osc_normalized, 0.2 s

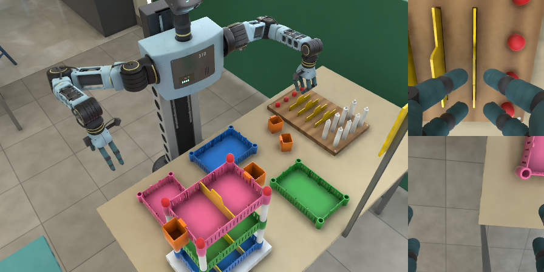R 231 -449 201, 0 0 -100, 98 22 0, 112, tips 19 -66 131, 19 66 131, -19 66 131, -19 -66 131. L 270 485 93, 0 0 -100, -99 -13 0, 13, tips 19 14 130, 19 -15 130, -19 -15 130, -19 15 130. Base. Camera 1115 -521 1144, -59 32 -74, 52 85 -5

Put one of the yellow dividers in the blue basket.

[0.000, 0.000, 0.000, 0.000, 0.000, 0.000, -1.00, 0.000, 0.000, 0.000, 0.000, 0.000, 0.000, 0.000, 0.000, 0.000, 0.000, 0.000, 0.000, 0.004, -0.014, -0.031, 0.000, 0.000, 0.000, 0.71, 0.000, 0.018, 0.008, 0.000, -0.019, 0.008, 0.000, -0.019, 0.008, 0.000, 0.020, 0.008, 0.000, 0.000, 0.000]
